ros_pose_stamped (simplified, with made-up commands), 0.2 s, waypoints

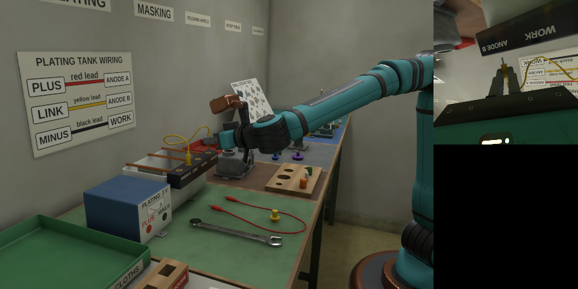R 716 402 165, 94 -26 -24, 26 96 0, 11. Camera 263 1226 415, 44 -85 -27, -89 -46 0
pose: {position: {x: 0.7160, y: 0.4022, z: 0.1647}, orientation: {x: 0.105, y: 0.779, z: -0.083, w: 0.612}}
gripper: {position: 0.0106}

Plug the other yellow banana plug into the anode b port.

pose: {position: {x: 0.7167, y: 0.4016, z: 0.1627}, orientation: {x: 0.105, y: 0.780, z: -0.083, w: 0.612}}
gripper: {position: 0.0002}
